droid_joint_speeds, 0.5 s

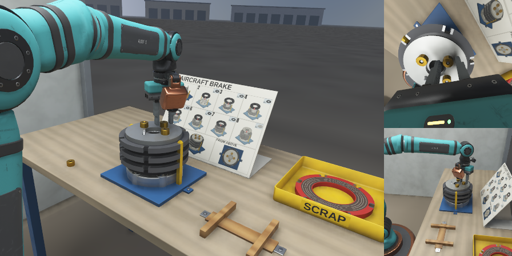R joints 7 3 94 0 83 136, 686 -79 180, 0 0 -100, 60 -80 0, 34. Camera -147 -336 482, 92 18 -35, 21 -98 4

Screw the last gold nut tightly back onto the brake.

[-0.23, -0.06, -0.01, 0.00, 0.07, -0.59, 0.69]
